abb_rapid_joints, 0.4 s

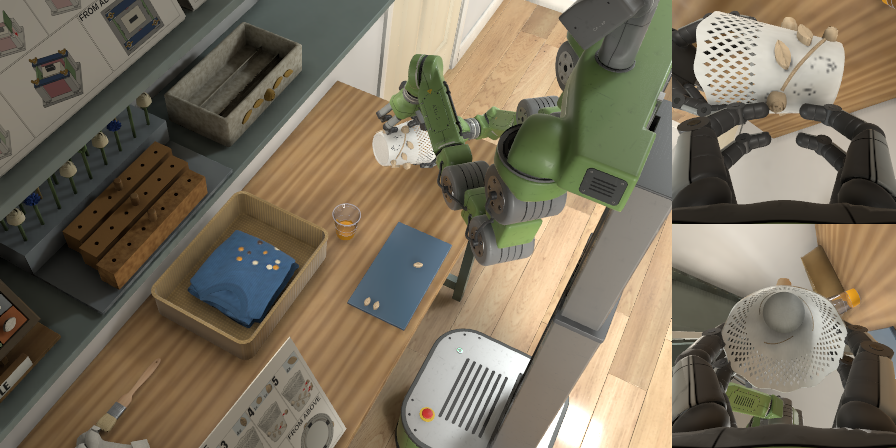R joints 50 -10 56 4 137 -135 130, 437 -246 161, 57 81 13, -33 38 -86, 112, tips 18 -64 147, 18 64 147, -18 64 147, -18 -62 147. L joints -46 7 60 41 31 -108 -45, 490 -208 232, 27 -19 -94, 57 82 0, 29, tips 18 23 131, 18 -23 131, -18 -22 131, -18 22 131. Torso joints 822. Base. Camera -22 1138 1606, 28 -55 -78, -87 -49 3
T_ROB_R: MoveAbsJ [49.7,-10.0,56.3,3.9,136.8,-134.9,130.3], vmax, fine, tool0;
T_ROB_R: g_MoveTo 112.0;
T_ROB_R: Set_thumb [18.4,-64.5,147.0];
T_ROB_R: Set_index [18.4,63.5,147.0];
T_ROB_R: Set_middle [-18.4,63.6,147.0];
T_ROB_R: Set_ring [-18.4,-62.3,147.1];
T_ROB_L: MoveAbsJ [-46.3,7.2,59.7,41.5,30.9,-108.0,-44.7], vmax, fine, tool0;
T_ROB_L: g_MoveTo 29.4;
T_ROB_L: Set_thumb [18.4,22.5,130.5];
T_ROB_L: Set_index [18.4,-22.8,130.9];
T_ROB_L: Set_middle [-18.4,-21.7,130.8];
T_ROB_L: Set_ring [-18.4,21.7,130.6];
Set_torso [821.5];
Set_base [0.0,0.0,0.0];

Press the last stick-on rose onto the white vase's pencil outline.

T_ROB_R: MoveAbsJ [49.7,-9.7,56.0,3.7,137.3,-135.3,130.4], vmax, fine, tool0;
T_ROB_R: g_MoveTo 97.0;
T_ROB_R: Set_thumb [17.8,-38.6,150.0];
T_ROB_R: Set_index [20.4,20.6,147.9];
T_ROB_R: Set_middle [-16.4,20.7,147.9];
T_ROB_R: Set_ring [-16.4,-26.2,148.1];
T_ROB_L: MoveAbsJ [-46.8,7.6,60.0,41.2,31.0,-108.6,-44.0], vmax, fine, tool0;
T_ROB_L: g_MoveTo 27.8;
T_ROB_L: Set_thumb [18.4,21.8,130.9];
T_ROB_L: Set_index [18.4,-20.9,130.0];
T_ROB_L: Set_middle [-18.4,-21.5,130.7];
T_ROB_L: Set_ring [-18.4,21.8,130.2];
Set_base [-0.1,0.0,0.0];
